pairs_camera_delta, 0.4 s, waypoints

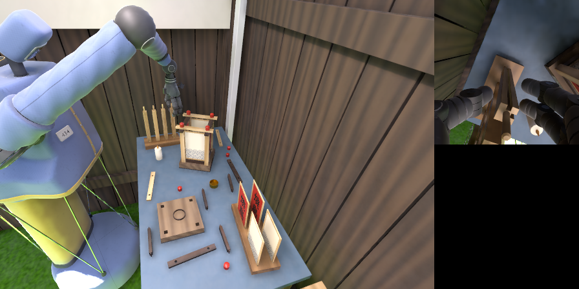R -264 -201 1300, -4 80 59, 64 48 -60, 36, tips 0 -30 176, 15 29 178, -15 29 178. Base. Camera 1626, 5 -80 -60

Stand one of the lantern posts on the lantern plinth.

position x=+0 y=+2 z=+2 rotation rx=+0.1 ry=+0.0 rz=-0.1 grip=-3 thumb thumb_x=+0 thumb_y=+5 thumb_z=+0 index index_x=+0 index_y=+0 index_z=+0 middle middle_x=+0 middle_y=-6 middle_z=+0 | base forward=+0 left=+1 turn_left=-0.1
